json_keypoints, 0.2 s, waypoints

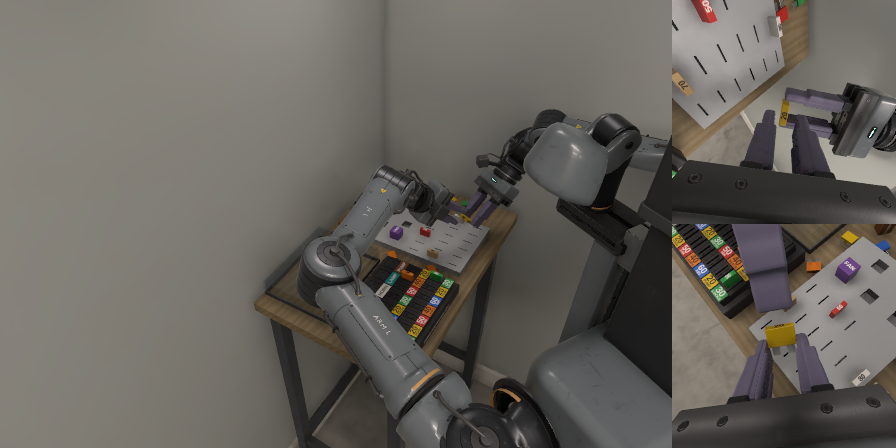R 590 -174 121, 2 64 -77, 100 -1 2, 28. L 591 -122 151, 0 -77 -64, 1 -64 77, 22. Base. Camera -190 503 948, 72 -28 -64, -42 -91 -7
{"right": {"points": [586.8, -250.7, 213.0, 565.4, -173.6, 120.4, 613.6, -174.1, 121.4]}, "left": {"points": [590.8, -30.0, 228.4, 590.8, -135.4, 167.4, 590.5, -108.6, 135.4]}, "base": [0.0, 0.0, 0.000]}

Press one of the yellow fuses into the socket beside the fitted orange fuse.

{"right": {"points": [586.6, -251.1, 213.4, 567.3, -174.0, 120.8, 611.3, -174.4, 121.7]}, "left": {"points": [590.4, -44.0, 218.1, 590.7, -149.2, 156.9, 590.0, -122.4, 125.0]}, "base": [0.1, -0.1, 0.000]}
